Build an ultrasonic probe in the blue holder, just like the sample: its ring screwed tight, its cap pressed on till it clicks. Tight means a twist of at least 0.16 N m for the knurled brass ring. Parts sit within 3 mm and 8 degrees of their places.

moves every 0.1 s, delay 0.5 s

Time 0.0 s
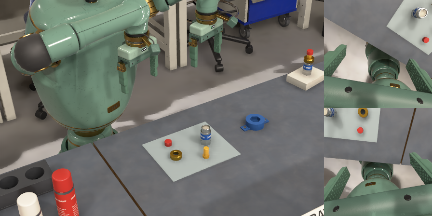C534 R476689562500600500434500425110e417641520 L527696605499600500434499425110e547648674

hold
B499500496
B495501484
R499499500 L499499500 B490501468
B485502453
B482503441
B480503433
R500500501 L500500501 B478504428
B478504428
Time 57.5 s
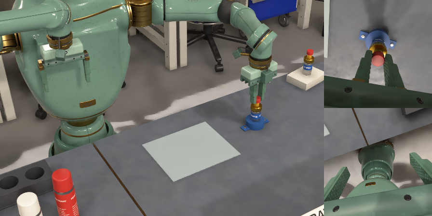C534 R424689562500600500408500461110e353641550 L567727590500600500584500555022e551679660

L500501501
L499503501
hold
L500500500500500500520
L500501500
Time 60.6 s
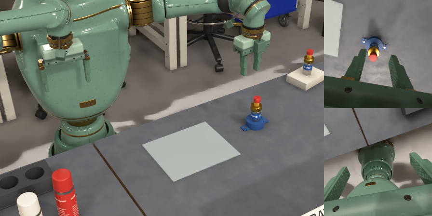C534 R424689562500600500408500461110e353641550 L561706600500600500584500555042e551672668

done
